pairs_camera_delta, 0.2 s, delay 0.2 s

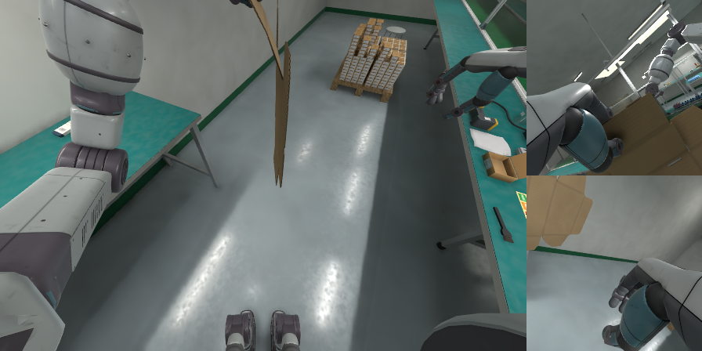R 472 -185 461, -5 42 90, -30 -87 39, 33, tips 21 32 153, 30 84 155, 5 85 155. L -21 -339 323, 70 40 59, -71 39 58, 0, tips 25 -49 148, 35 -67 156, 6 -66 154. Base. Head 0 55. Camera 1443, 0 -57 -82

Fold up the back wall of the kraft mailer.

R: position x=+0 y=+0 z=+0 rotation rx=+0.0 ry=-0.1 rz=-0.2 grip=+1 thumb thumb_x=+0 thumb_y=-1 thumb_z=+0 index index_x=+0 index_y=+0 index_z=+0 middle middle_x=+0 middle_y=+0 middle_z=+0 | L: position x=+36 y=-3 z=-1 rotation rx=-0.1 ry=+0.1 rz=-0.7 thumb thumb_x=+3 thumb_y=-12 thumb_z=-5 index index_x=-3 index_y=+7 index_z=-2 middle middle_x=+0 middle_y=+4 middle_z=-2 | base forward=+0 left=+0 turn_left=+0.0 | head pan=+0.0 tilt=-0.1
